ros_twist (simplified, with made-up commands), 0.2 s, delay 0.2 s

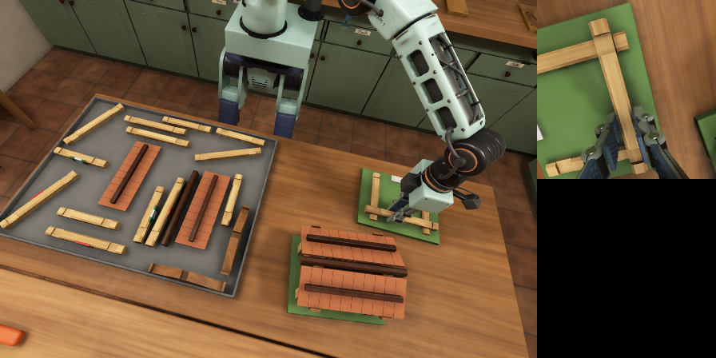R 498 483 40, 0 0 -100, 100 -2 0, 19. Base. Camera 847 174 671, -49 -5 -87, -23 97 8

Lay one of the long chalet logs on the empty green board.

twist: {linear: {x: 0.000, y: 0.000, z: 0.000}, angular: {x: 0.00, y: 0.00, z: 0.00}}
gripper: {position: 0.034}
cmd_vel: {linear: {x: 0.000, y: 0.000}, angular: {z: 0.00}}
